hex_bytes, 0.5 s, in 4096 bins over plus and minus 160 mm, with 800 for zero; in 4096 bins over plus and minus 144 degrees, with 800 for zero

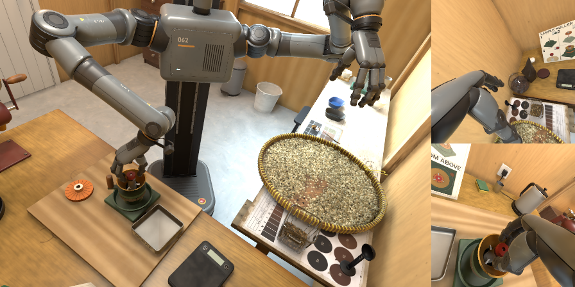R -169 666 542, 2 100 0, -91 1 -42, 34, tips 17 22 124, 26 72 125, 6 72 124, -13 40 66. L 382 276 577, 0 100 0, -19 0 98, 96, tips 17 13 122, 29 -106 123, 6 -107 125, -18 -107 121. Base. Camera 1557, 11 66 74, 99 -16 0

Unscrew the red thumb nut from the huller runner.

7E98178067FD808B93A60800800800800800800800800800800800800800800800800800800000800800800800800800800800800800800800800800800
